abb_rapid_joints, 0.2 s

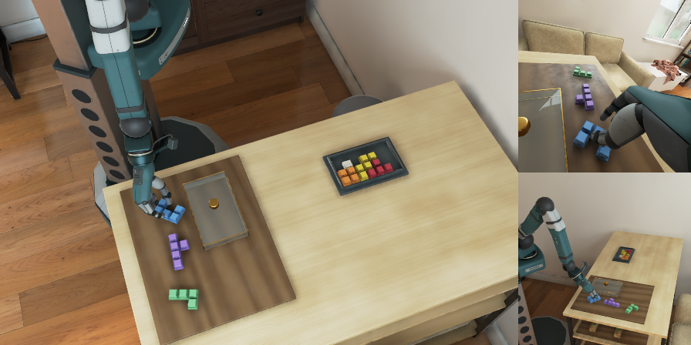R joints 64 34 134 -28 40, 300 -409 55, 43 2 -90, -8 -99 -6, 14, tips 15 27 125, 16 67 126, 7 44 74. Torso joints 618. Base. Camera 788 -967 1372, -19 48 -86, 94 33 -2
MoveAbsJ [63.6,34.0,133.6,-28.2,40.4], vmax, fine, tool0;
g_MoveTo 13.5;
Set_thumb [15.2,26.7,124.6];
Set_index [15.5,66.7,125.9];
Set_middle [6.5,43.8,74.0];
Set_torso [618.1];
Set_base [0.0,0.0,0.0];

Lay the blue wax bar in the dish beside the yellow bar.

MoveAbsJ [64.0,35.0,133.7,-29.7,40.2], vmax, fine, tool0;
g_MoveTo 13.4;
Set_thumb [15.3,26.1,124.6];
Set_index [15.4,66.7,125.9];
Set_middle [6.5,43.2,73.2];
Set_base [0.2,0.0,0.0];
